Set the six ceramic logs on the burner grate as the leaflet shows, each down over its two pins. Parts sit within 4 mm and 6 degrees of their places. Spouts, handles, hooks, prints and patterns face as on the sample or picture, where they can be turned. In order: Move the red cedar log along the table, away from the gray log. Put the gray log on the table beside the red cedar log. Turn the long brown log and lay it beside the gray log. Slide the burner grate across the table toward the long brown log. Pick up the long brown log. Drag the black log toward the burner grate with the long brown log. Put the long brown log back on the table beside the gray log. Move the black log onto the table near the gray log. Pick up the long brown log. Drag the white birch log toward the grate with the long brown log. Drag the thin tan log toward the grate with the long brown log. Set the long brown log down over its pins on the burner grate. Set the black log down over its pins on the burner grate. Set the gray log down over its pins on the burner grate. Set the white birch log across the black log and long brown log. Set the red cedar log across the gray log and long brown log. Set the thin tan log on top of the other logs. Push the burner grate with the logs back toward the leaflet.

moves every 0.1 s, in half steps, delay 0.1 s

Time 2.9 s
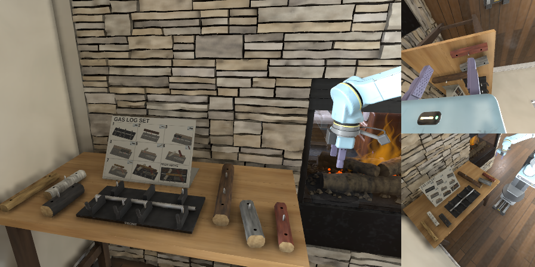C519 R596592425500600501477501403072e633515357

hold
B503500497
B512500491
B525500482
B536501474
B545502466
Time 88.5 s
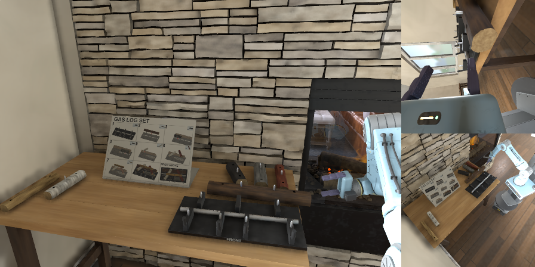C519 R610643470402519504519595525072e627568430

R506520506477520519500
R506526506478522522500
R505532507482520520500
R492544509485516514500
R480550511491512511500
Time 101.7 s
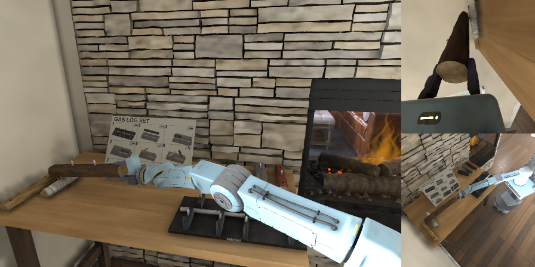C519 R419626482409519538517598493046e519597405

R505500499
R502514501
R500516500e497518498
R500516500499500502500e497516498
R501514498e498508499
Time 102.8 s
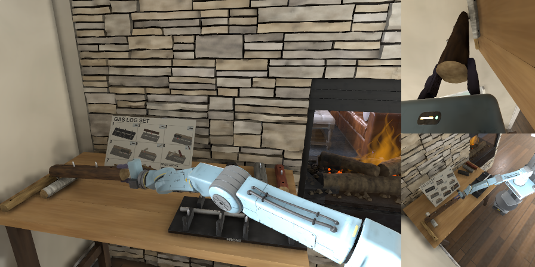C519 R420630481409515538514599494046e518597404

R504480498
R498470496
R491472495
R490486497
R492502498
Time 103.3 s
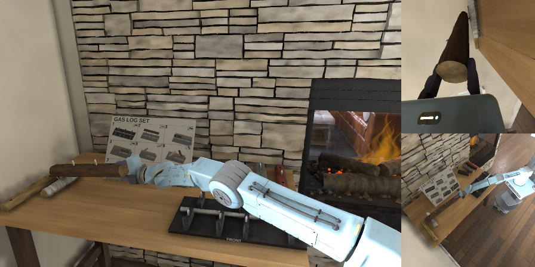C519 R419626481410520539518598493046e518593403

R494512499
R498514499
R501514498
R501510503
R499506502
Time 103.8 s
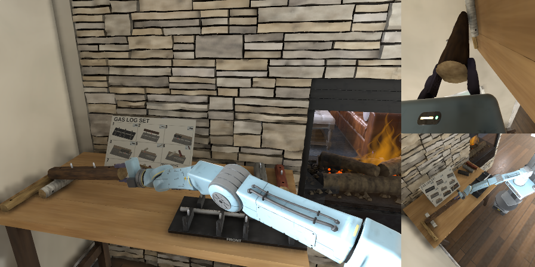C519 R418629480409519538517598493047e518596404

R500500500500500500500
R500498500499502497500
hold
hold
hold
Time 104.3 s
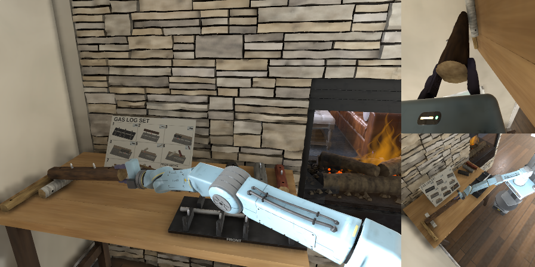C519 R418630480409518538517598494046e518598404

R502490501
R502478501
R503470506
R502472513502502504500
R503484515
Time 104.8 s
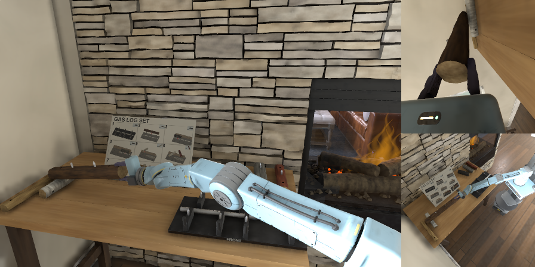C519 R419627481410521537520598492046e518594404

R500498512
R499510506
R498516503
R499514502
R499514502
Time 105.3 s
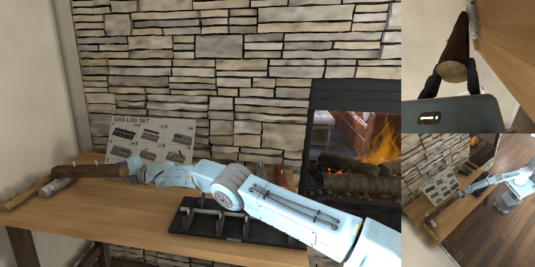C519 R419628483410519539518598493046e519597405

R500508500
hold
hold
R503490499
R501478498
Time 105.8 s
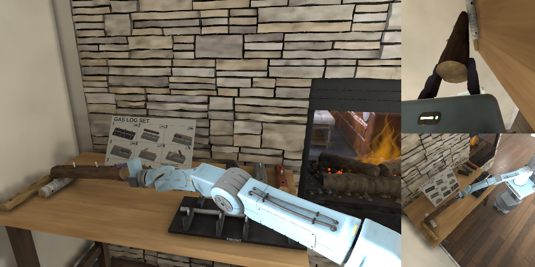C519 R419630483409517539516598494046e519600406

R494470499
R484470500
R483484502503498506500
R483498502505498512500
R489510503
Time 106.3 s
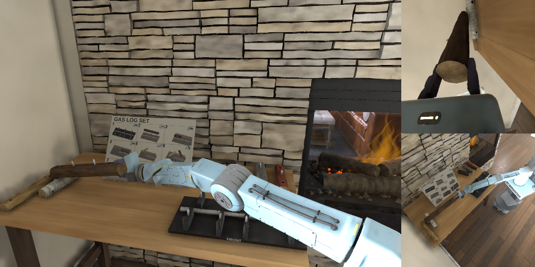C519 R418626482410522538521597492046e519598405

R494514503
R498512503504498509500
R498512503
R499506502
hold
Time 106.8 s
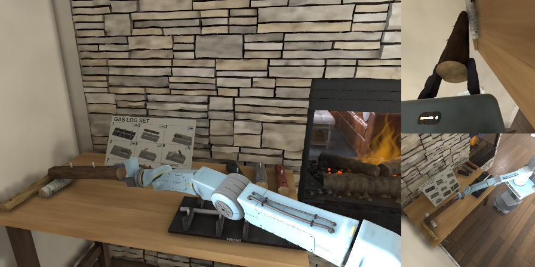C519 R417630483409518538517598494047e520605407

R498498499501500503500
hold
hold
hold
R500488500
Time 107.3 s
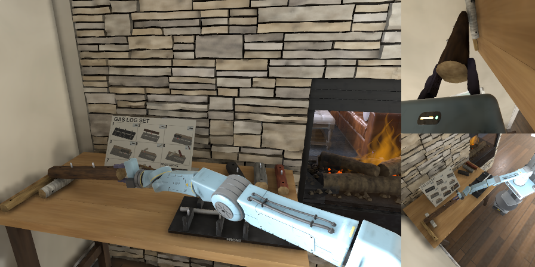C519 R416630483409518538516598494046e520606407

R500476500
R504466498
R506466497e494464490
R514472496
R519486495
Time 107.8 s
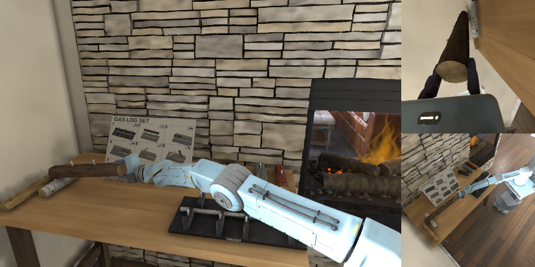C519 R418625482410520538519598493046e519596405

R516500496
R508508498
R500514500
R497516501
R499516502
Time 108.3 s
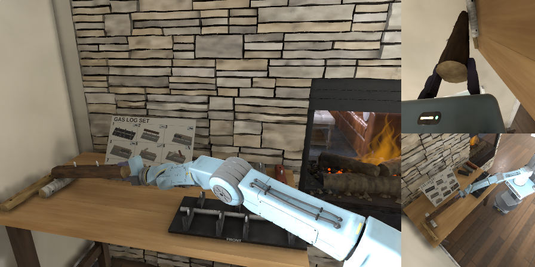C519 R421628481410519538518598493047e518591403

R500512500
R500506500
hold
hold
R501494498
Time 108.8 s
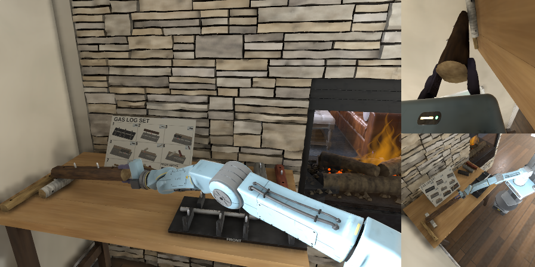C519 R421630481409517538516599494046e518594404

R501486498
R499474497501500503500
R493468492
R480474479503498506500
R467486465e482506478
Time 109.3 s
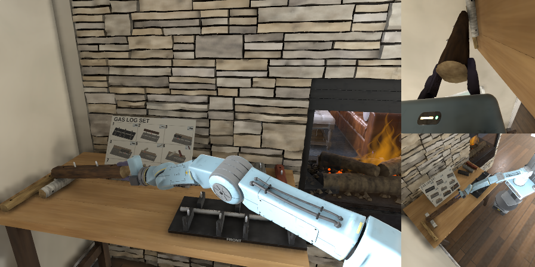C519 R421626479410520539519598493046e518589402

R459496458505496512500e480516475
R461498459e484516479
R474504473e487520486
R485514487e492524493
R491520495e497526498
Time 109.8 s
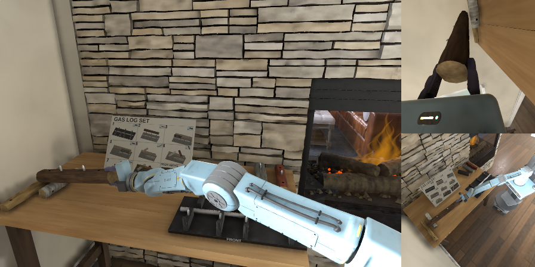C519 R412628470409518537517598494046e514591397

R497518498e497522501
R506514497e498508496
R512504495e500490493
R517498494500500500500e501478491
R517496494e502474489
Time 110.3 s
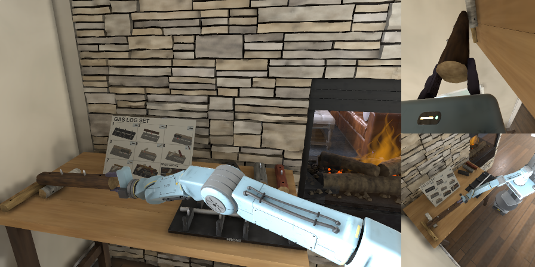C519 R413631469409516538515599495046e513593396

R517502494e499482490
R516500496e500480488
R519498495e499480490
R517500494e502478489
R516500493e502480489
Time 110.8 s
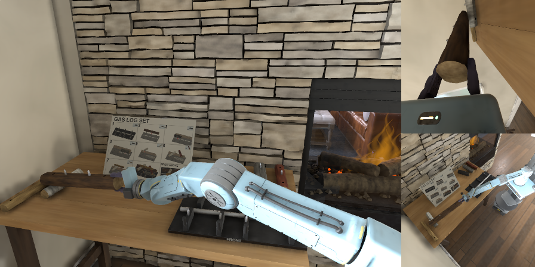C519 R418631467409516537515599495046e512587393

R517500494499500497500e501480494
R516500496e506478494
R517500494e503480495
R516502496e503482490
R515498495e501484491
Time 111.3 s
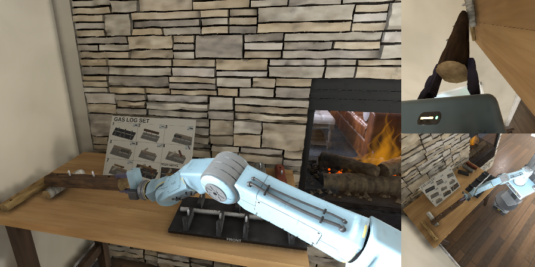C519 R423632465409517537516599495047e513582392

R515490495
R512484495
R508468498
R503452502
R498448515
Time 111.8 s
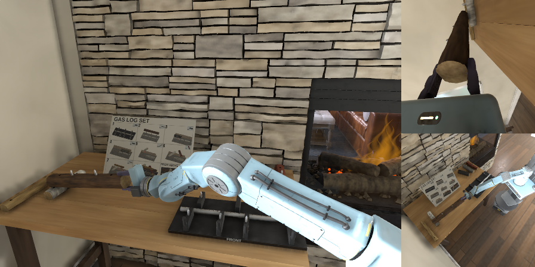C519 R426628465409520537519598493046e514576390

R490452529
R484470544
R477486552
R476496553
R479498548
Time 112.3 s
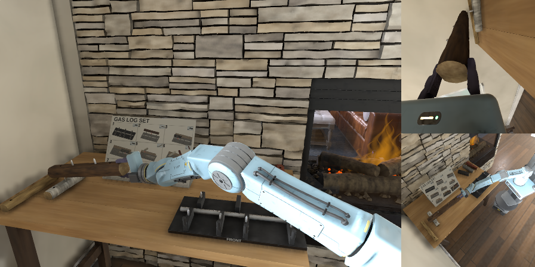C519 R422621475410522537520598493046e517578397

R486494533
R490494522
hold
R497494505
hold
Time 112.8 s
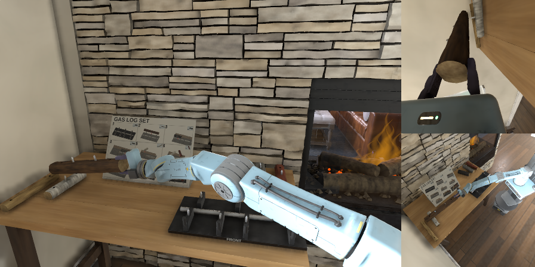C519 R420621481410521537520598493046e519589404

hold
R496494502502500508500
hold
hold
hold
hold
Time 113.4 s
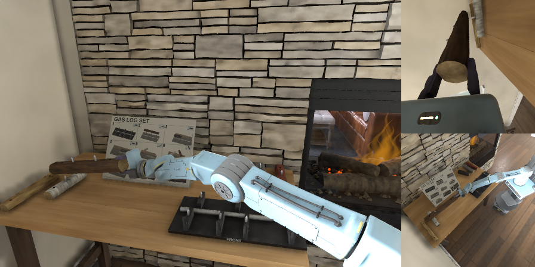C519 R420621481410521537520598493046e519589404

hold
R495496504
hold
hold
R497492501506498510500
R496492502505498512500
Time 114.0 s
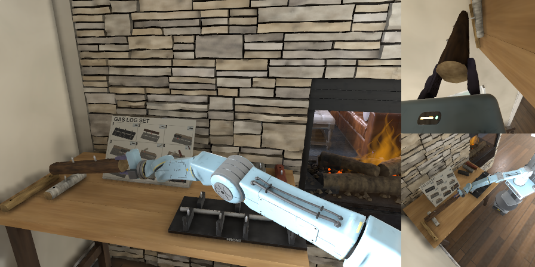C519 R420621481410521537520598493046e519590404

hold
hold
R497490501504500509500
R497492501506500510500
hold
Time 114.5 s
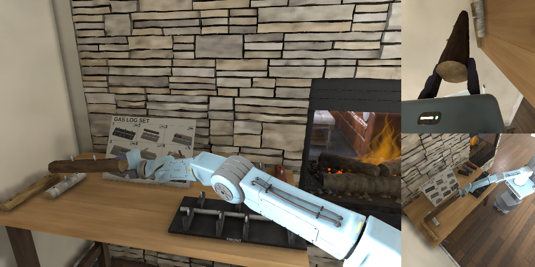C519 R420621481409519537518598494046e519590404

hold
R497500501
R495506501
R495514501
R496514500501500505500
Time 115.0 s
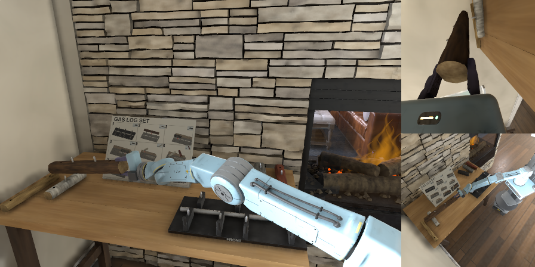C519 R419623481409519537518598494046e519591404

R497514501502500508500
R496514502
R498514503
R499512502
R499512502
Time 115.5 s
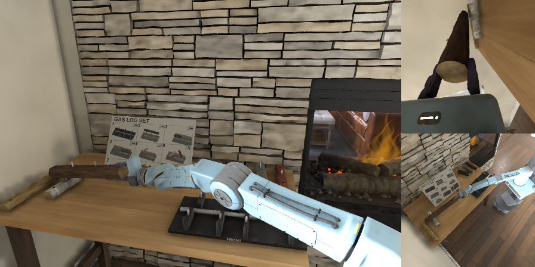C519 R419628481409518537517598494046e519595405

R496510502
R496502502
R499498502503500506500
R499494502e497510498
Re497510498
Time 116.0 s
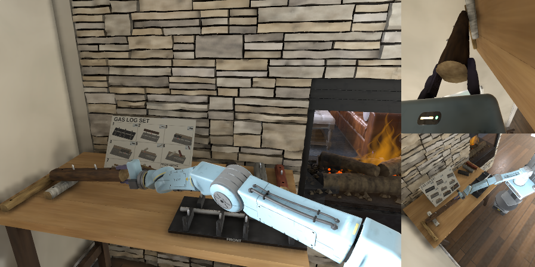C519 R419631481409519537518598494046e519597405

hold
hold
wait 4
R499492502
hold
hold
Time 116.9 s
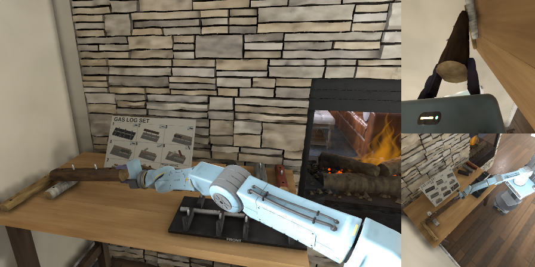C519 R419631481409519537518598494046e518597404

hold
R502494501
R508494502
R516494504503498506500
R524494507503496506500
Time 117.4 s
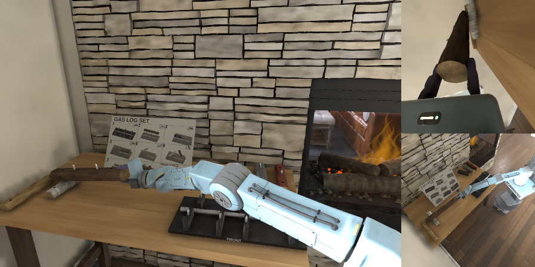C519 R421631481409519537518598494046e518595404

R535494506503496506500
R544494507503496506500
R553494508501496505500
R560494509501494505500
R563494506501494505500
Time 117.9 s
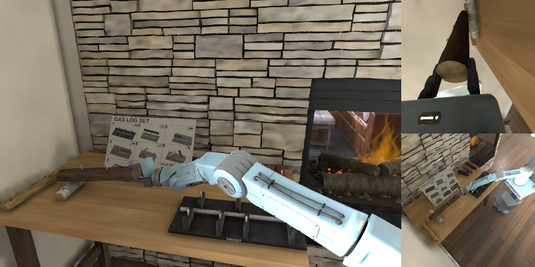C519 R432630483407519531518598495047e521587406

R566496506503496506500
R564496502504498505500e518464501
R562496501501498505500e514470499
R563496499501496505500
R562496496
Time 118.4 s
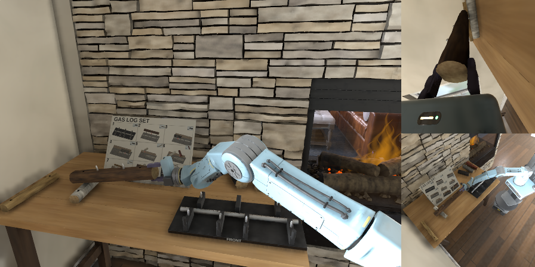C519 R450630483405519526518598496047e526577408

R563496495501498505500
R561494491
R560496488
R558496487
R559496485501500505500
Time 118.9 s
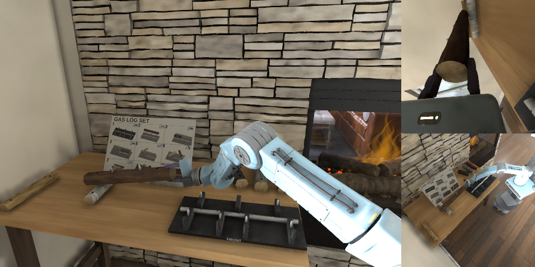C519 R467630481405519524518598497046e532569409

R560496484
R559496481501502505500e516470493
R557496477501504505500
R553496475
R555496476501504505500
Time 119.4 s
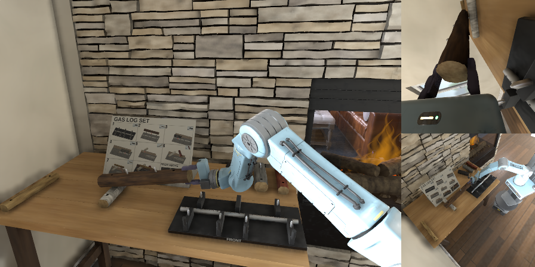C519 R483630475405519524518598497046e537561409

R557496473
R556496470501506505500
R555496469500506507500
R553496468500506507500
R552496465501506505500
